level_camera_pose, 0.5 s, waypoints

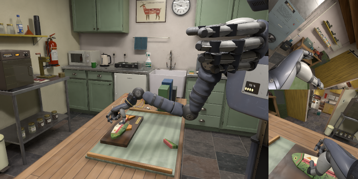R -103 463 953, -13 92 -37, -97 -4 25, 22, tips 16 20 107, 17 73 108, 7 43 70, -10 42 61, -22 40 55. L 105 -13 312, -99 1 13, 13 -12 98, 96, tips 15 12 123, 21 -106 124, 4 -106 125, -13 -107 122, -28 -104 102. Base. Camera 1358, 0 26 97, 100 -1 0
R474616488487592463403496525022t500500500i500500500m500500500r500500500l500500500 L526497328401501513513488598096t500500500i500500500m500500500r500500500l500500500 B500500500

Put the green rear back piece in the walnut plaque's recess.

R475615488487592463403497525022t500501500m500501504r500499505l500500503
